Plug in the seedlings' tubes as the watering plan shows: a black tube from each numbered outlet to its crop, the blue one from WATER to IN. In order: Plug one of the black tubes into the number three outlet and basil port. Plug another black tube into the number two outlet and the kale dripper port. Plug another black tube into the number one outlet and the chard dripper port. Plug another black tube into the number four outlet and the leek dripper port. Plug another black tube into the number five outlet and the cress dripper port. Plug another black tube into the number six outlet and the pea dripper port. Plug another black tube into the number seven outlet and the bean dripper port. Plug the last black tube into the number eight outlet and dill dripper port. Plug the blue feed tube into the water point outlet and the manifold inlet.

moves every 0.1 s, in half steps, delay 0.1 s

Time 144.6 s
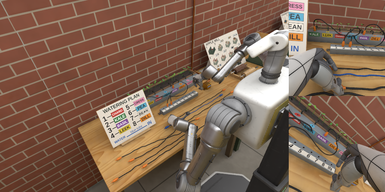C537 R584720547509599507457498590011t516531622i518571624m507547579r489543571e670638543 L534748488541579545572502431012t516469622i518429623m507453580r489457571e525728361

R557492510503498492500 L506488455478510529500
R560498513506498489500 L511498458478510529500
R560502517507498488500 L518510469480510530500
R558508519506498485500 L524522478480510530500
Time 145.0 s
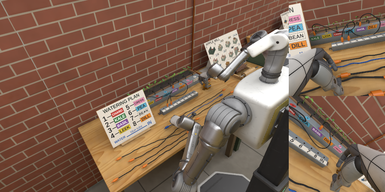C537 R596718550515598510456498590011t516531622i518571624m507547579r489543571e679635542 L536747478525592530567506426012t516469622i518429623m507453580r489456571e520725360

R559514522508496483500e525490494 L528528489478510529500e499512542
R559516524509496482500 L526530499478510529500e500512553
R560518527509496482500 L517522510478510529500e500510563
R559520524509496482500 L508506519480510530500e496504572
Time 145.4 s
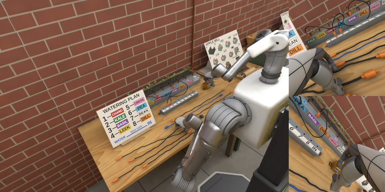C537 R611722556528594517452498588011t516531622i518571624m507547579r489543571e687633540 L540753476502599513559509420012t516470622i518430623m507453580r489456571e521728370

R559522524510498483500 L498496526480510530500i499499501
R558520526510498483500 L486484529480508530500
R558520526509496482500 L479472532478508529500
R558518523509496482500 L477464530478508529500
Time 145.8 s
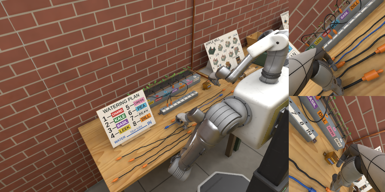C537 R625727563540588524450499587011t516531622i518571624m507547579r489543571e692634538 L537751482481598498551508415012t516469622i518429624m507453580r489456571e518727387

R559520522510496483500e516504495 L477462530480510530500
R556520522509496484500 L478464529480510530500
R552520521509496484500 L478464529480510530500
R546522519508498486500 L477464530481508528500e479470574
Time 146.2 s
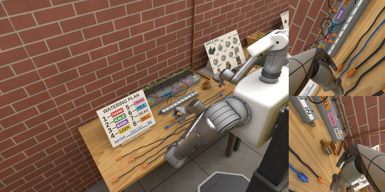C537 R636731568548582531448499585011t516531622i518571624m507547579r489543571e695635537 L532744487462591487544506411012t516469622i518429624m507453580r489456571e516724399

R539522514507498488500 L477468528482508527500
R532518511506498489500 L478474526484508525500
R524514508503498492500 L483484520486506522500
R516512505504498495500 L486492515488504516500
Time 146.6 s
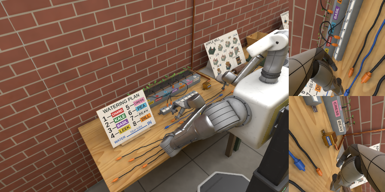C537 R644735571555576535446500584011t516531622i518571624m507547579r489543571e697638536 L526737493443580479538502408012t516469622i518429624m507453580r489456571e512718413

R510510503 L491500508493504510500
R504508501501500498500e489500504 L496506502496502505500
Re488500506 L498506499
R498498496
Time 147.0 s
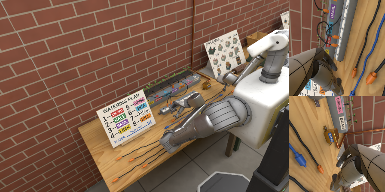C537 R646738573556575536446500584011t516531622i518571624m507547579r489543571e697639536 L525738495438574475536500407012t516469622i518429624m507453580r489456571e512715417

hold
L500498497
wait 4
L498498496
hold
